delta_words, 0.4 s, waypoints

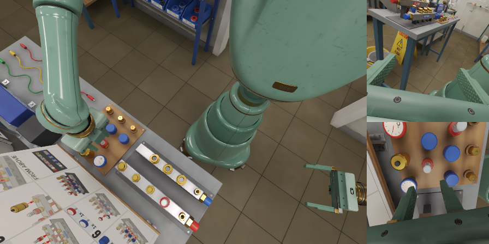R -228 567 165, 0 100 -1, 50 1 87, 43. L 451 619 41, -96 21 19, 18 -6 98, 110. Base. Camera 673, 5 92 38, 100 -6 0

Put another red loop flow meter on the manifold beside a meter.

R left 18 down 22 away 15 ccw 18 L right 0
